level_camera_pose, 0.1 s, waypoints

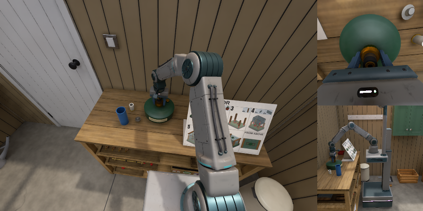R 4 657 604, 0 100 1, -99 0 15, 56. Base. Head 6 49. Camera 1552, 0 75 66, 100 0 0
R501664401500600501401500515056 B500500500 E500500

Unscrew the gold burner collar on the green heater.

R501665401500600501429501429046
